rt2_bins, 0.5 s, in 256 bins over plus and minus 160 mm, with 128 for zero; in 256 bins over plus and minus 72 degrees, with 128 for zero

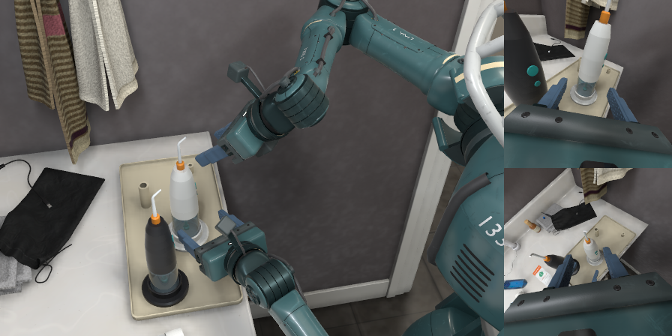R 481 -219 270, 65 -28 -71, -41 -91 -2, 55. L 501 -184 106, 57 -77 -30, -81 -59 -1, 75. Base. Camera 402 564 1012, 1 -70 -71, -100 -3 1

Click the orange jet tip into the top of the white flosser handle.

0 128 128 128 128 128 128 127 127 130 130 128 128 128 82 128 128 128
